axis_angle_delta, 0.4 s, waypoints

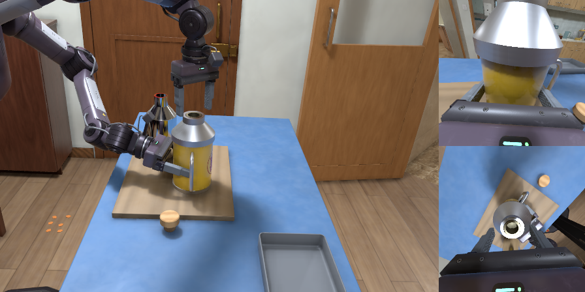R 575 -7 243, 0 0 -100, -88 -48 0, 76. L 574 -7 84, 92 -34 -21, -35 -94 0, 102. Base. Camera 450 -925 613, 18 87 -46, 98 -18 5

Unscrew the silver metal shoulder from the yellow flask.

right position: 0.0 0.0 -2.1; rotation: 0.02 -0.68 0.74 0.2
left position: 0.0 0.0 0.0; rotation: -0.02 -0.99 0.14 0.1; gripper: 9.2
base: 0.0 0.1 0.0
